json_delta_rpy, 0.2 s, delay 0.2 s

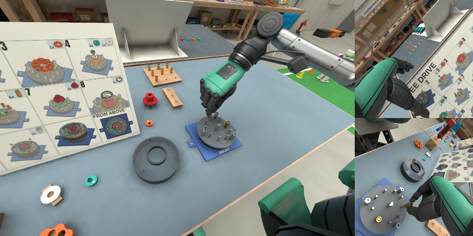R 382 -276 902, 0 -1 -100, -17 99 -1, 1, tips 15 35 124, 16 56 126, 6 45 64, -11 43 56, -22 41 51. L 530 256 1114, 17 -6 -98, -92 34 -18, 96, tips 15 12 123, 21 -106 124, 4 -106 125, -13 -107 122, -28 -104 102. Base. Head -26 35. Camera 195 -39 1167, 55 -36 -75, -42 -90 12

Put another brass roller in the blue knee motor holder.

{"right": {"position": {"x": -1.2, "y": 0.2, "z": -2.5}, "rotation": {"roll": 2.0, "pitch": 0.4, "yaw": 0.1}, "grip": 0.00}}
